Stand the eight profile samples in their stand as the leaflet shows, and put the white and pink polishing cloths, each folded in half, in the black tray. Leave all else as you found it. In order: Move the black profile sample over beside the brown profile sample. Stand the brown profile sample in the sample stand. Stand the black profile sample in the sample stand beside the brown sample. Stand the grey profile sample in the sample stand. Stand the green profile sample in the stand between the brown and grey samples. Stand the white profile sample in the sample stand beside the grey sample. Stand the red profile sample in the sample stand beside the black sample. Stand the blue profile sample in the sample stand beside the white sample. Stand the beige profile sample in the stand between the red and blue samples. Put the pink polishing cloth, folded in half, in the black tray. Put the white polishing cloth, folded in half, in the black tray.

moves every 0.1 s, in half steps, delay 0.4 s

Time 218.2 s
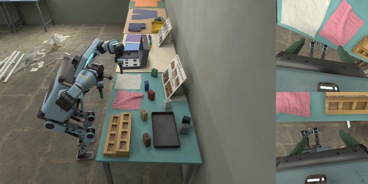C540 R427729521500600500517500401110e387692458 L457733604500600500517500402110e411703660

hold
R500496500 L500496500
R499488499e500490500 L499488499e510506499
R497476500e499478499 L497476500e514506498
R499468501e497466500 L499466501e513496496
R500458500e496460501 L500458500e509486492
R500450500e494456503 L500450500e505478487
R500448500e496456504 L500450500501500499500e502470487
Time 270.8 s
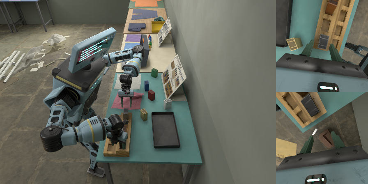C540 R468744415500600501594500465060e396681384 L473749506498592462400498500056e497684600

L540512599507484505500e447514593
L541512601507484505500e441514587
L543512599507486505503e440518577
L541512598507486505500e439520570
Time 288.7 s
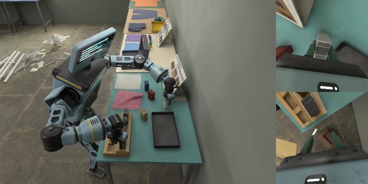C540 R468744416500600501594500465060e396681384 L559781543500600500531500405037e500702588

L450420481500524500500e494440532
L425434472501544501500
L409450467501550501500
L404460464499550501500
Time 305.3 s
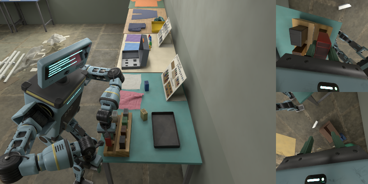C540 R437744380500600501594500465060e365681348 L446759437500600500400500504037e459685511

hold
hold
hold
L501500501
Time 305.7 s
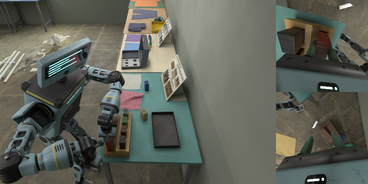C540 R437744380500600501594500465060e365681348 L445768437500600500400500505037e459690510

L503504503499500501500
L500506503
L500508503
L500510500
L500512500
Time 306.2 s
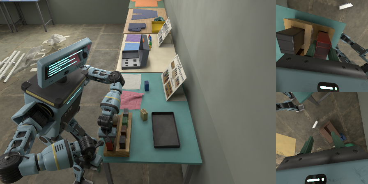C540 R437744380500600501594500465060e365681348 L446769437500600500400500505037e459690510

L500512500
L500510500
L500510500
L500512500
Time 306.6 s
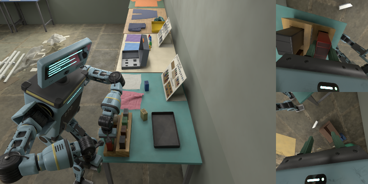C540 R437744380500600501594500465060e365681348 L446771438500600499400500504037e460691511

L500512500
L500510500
L500510500
hold
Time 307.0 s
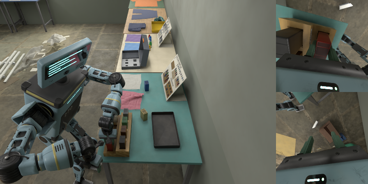C540 R437744380500600501594500465060e365681348 L446773438500600499400500505037e460693510

hold
L500504500500502500516
hold
L500504500500500500500
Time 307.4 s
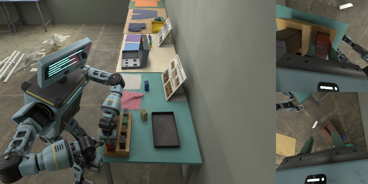C540 R437744380500600501594500465060e365681348 L446775438499600499400500505037e460694510

L500500500
hold
hold
L500482500
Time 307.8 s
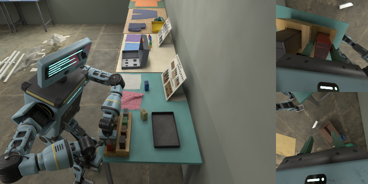C540 R437744380500600501594500465060e365681348 L446776438499600500400499505053e460695510

L500462500
L501436501e501458510
L502418509500498500500e502448517
L510422529500486500500e509448536
L521440552500470500500e516458556
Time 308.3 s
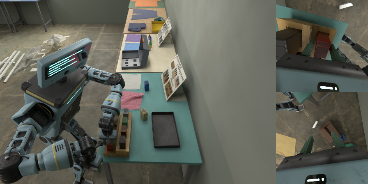C540 R437744380500600501594500465060e365681348 L446773438500600499400500505053e460694510

L531466575499456501500e522468577
L537486591499448501503e523474593
L540498599501444501500e520482598
L543500602501442501500e515488598
